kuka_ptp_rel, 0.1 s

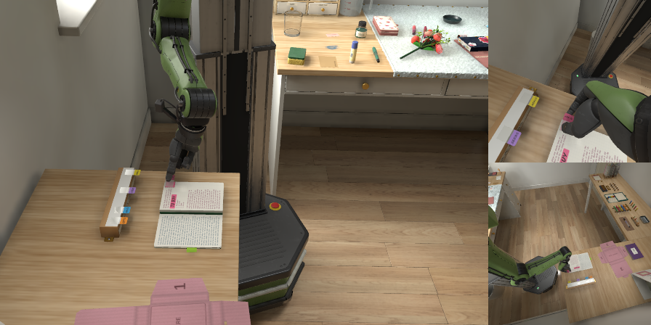R joints -4 11 89 -97 -149, 326 -311 35, 33 -47 -82, -80 32 -51, 6, tips 15 33 125, 15 63 126, 6 44 75, -10 40 66. Torso joints 891. Base. Camera 1324 -504 827, -75 29 -60, 34 94 3

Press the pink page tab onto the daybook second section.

PTP_REL {A1 0.22, A2 -0.02, A3 -0.31, A4 -0.29, A5 0.01}
GRIP(5.7)
